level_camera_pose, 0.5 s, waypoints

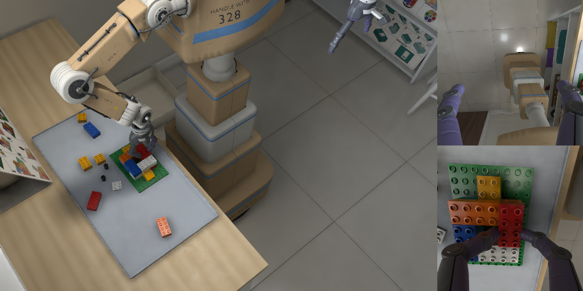R -181 1403 871, 0 100 0, 76 0 65, 24, tips 0 -21 145, 0 20 146. L 428 920 974, 0 100 0, -78 0 -62, 126, tips 0 75 146, 0 -74 147. Base. Camera 1458, 5 84 54, 100 -6 0
R455851468500600500576500565024t500500500i500500500 L607730493500600500422500438126t500500500i500500500 B500500500

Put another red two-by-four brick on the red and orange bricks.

R455852468500600500576500565028t500497500i500503500
